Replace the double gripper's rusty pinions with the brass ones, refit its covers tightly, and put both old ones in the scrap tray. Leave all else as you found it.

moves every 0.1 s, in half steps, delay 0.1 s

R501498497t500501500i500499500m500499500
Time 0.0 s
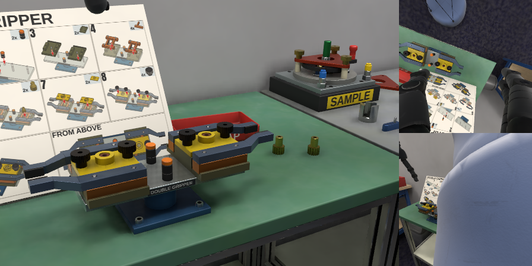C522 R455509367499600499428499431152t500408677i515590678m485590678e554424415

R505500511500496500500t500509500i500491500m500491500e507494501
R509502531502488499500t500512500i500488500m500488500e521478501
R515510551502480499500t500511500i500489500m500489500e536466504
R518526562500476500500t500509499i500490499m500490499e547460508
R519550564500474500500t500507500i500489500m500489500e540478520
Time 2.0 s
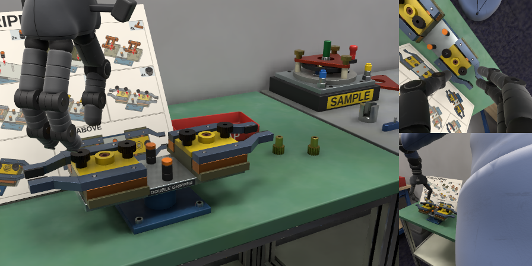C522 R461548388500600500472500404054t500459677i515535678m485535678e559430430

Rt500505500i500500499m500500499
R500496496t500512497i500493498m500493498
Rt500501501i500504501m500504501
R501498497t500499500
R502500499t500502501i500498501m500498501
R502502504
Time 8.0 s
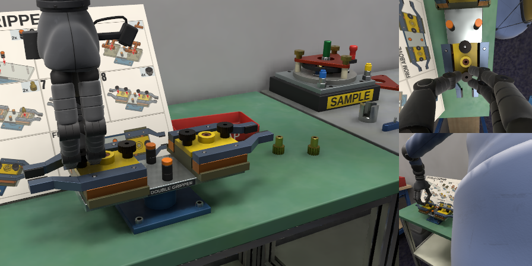C522 R461558391500600499541499409012t500481676i515515678m485516677e558429427

hold
hold
Rt500518492i500486494m500487495
Rt500506498i500495499m500495499
Rt500499500i500501500m500501500
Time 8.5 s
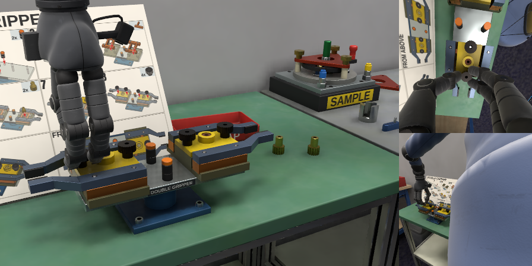C522 R460558391500600499551499414012t500481676i515515678m485516678e558427425

R501496497t500498500i500502500m500502500
Rt500497500i500504500m500503500
Rt500497500i500504500m500504500
R501498497t500487500i500516500m500514500
Rt500489500i500514500m500515500
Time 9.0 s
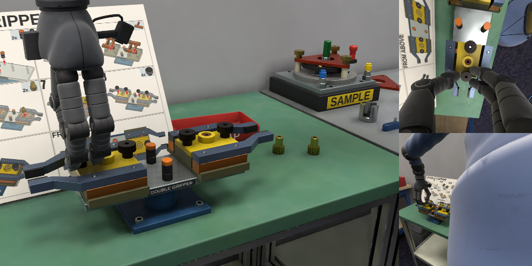C522 R461558391500600499551499414024t500474676i515521678m485522678e558427425

Rt500493500i500510500m500510500
hold
R499498498499494498500i500501500
R496492497488466490500
R495488498478438480500
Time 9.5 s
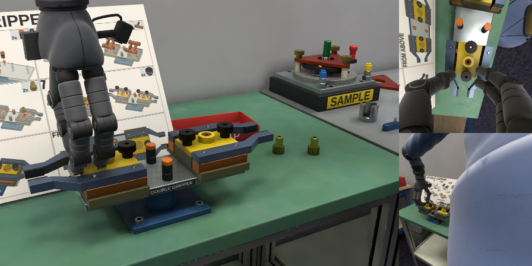C522 R460557391503600496560495420042t500467677i515531678m485532678e558427424

R493486499477424476500e459498433
R493488495482420478500
R496490493493420486500
R501496497498424496500e472490418
R507496514500452500500e488504477
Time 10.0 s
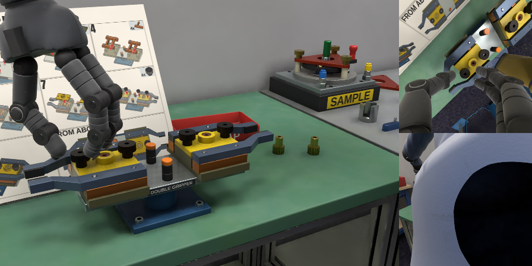C522 R460555391524597495595475482042t500467677i515532678m485532678e549423402

R517498534e500514527
R541500540e520510562
R561500527e534498566
R547498500e522496538
R517500476e497504504
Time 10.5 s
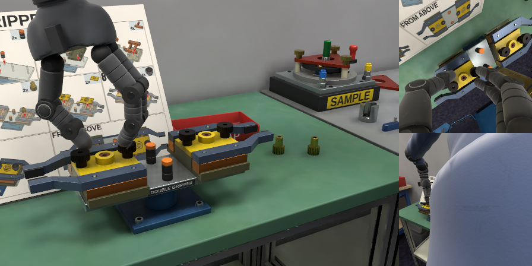C522 R470555397523597496596476488042t500467677i515532678m485532678e555423414

R486502473
R469502478
R468500473t500498501
R478500462t500498501
R495498455
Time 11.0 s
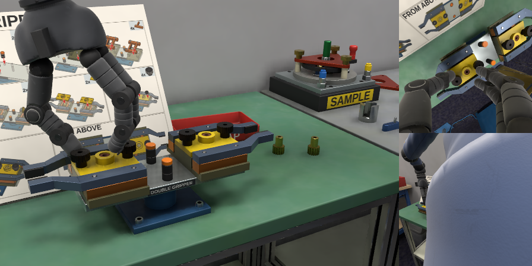C522 R464555392524597497596476487046t500463677i515532678m485532678e550426409

R510498459t500503499
R524498468t500506499
R530498476t500507498
R520496474t500509498
R500494478t500508498
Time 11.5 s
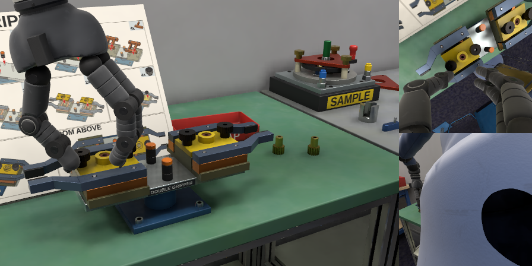C522 R468555384524597497596476488044t500465677i515532678m485532678e551425409

R468494498t500502500
R447498529t500498501
R465500558
R499498572e502516535
R542496560e526504561
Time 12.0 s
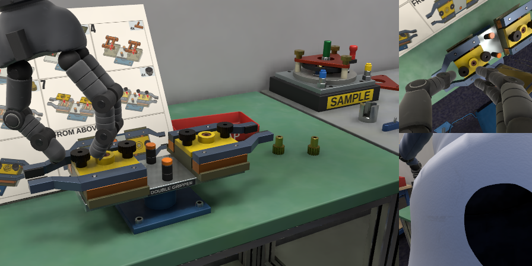C522 R461555393525597496596475487041t500468677i515532678m485532678e548428409

R564496537e539490559
R546498501
R515500477
R485504472
R469502480
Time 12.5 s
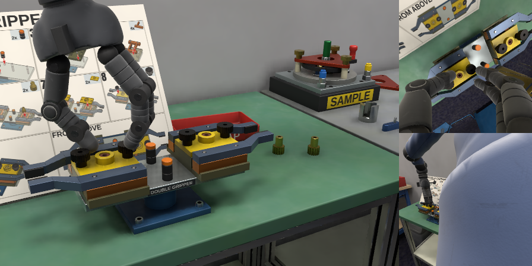C522 R469555395524597497596476487040t500469676i515532678m485532678e553427416

R468500473
R480500461t500497500
R495498455
R510498459
R522498469t500506499
